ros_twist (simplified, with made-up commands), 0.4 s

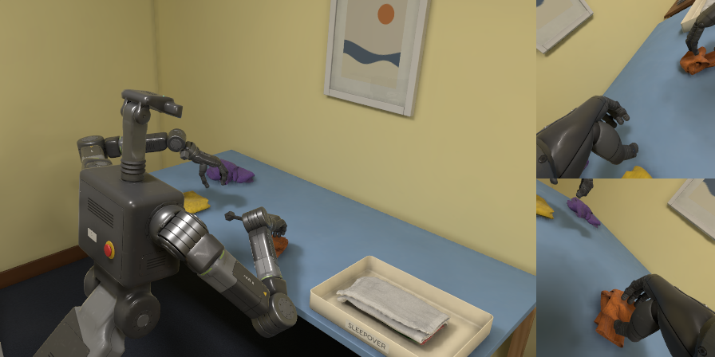R 490 -72 840, 28 13 -95, 86 41 31, 38, tips 15 20 124, 21 73 126, 4 73 125, -12 73 121, -27 76 109. L 524 270 922, 15 -9 -98, -83 52 -18, 44, tips 15 -17 124, 21 -76 125, 4 -76 125, -13 -76 122, -28 -79 110. Base. Camera -576 -1152 1721, 64 66 -40, 73 -69 3

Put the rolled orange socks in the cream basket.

right_twist: {linear: {x: 0.002, y: 0.001, z: 0.047}, angular: {x: -0.12, y: 0.22, z: 0.00}}
right_gripper: {position: 0.038}
right_thumb: {thumb_x: 0.000, thumb_y: 0.000, thumb_z: 0.000}
right_index: {index_x: 0.000, index_y: 0.000, index_z: 0.000}
right_middle: {middle_x: 0.000, middle_y: 0.000, middle_z: 0.000}
right_ring: {ring_x: 0.000, ring_y: 0.000, ring_z: 0.000}
right_little: {little_x: 0.000, little_y: 0.000, little_z: 0.000}
left_twist: {linear: {x: 0.000, y: 0.000, z: 0.000}, angular: {x: 0.00, y: 0.00, z: 0.00}}
left_gripper: {position: 0.044}
left_thumb: {thumb_x: 0.000, thumb_y: 0.000, thumb_z: 0.000}
left_index: {index_x: 0.000, index_y: 0.000, index_z: 0.000}
left_middle: {middle_x: 0.000, middle_y: 0.000, middle_z: 0.000}
left_ring: {ring_x: 0.000, ring_y: 0.000, ring_z: 0.000}
left_little: {little_x: 0.000, little_y: 0.000, little_z: 0.000}
cmd_vel: {linear: {x: 0.000, y: 0.000}, angular: {z: 0.000}}
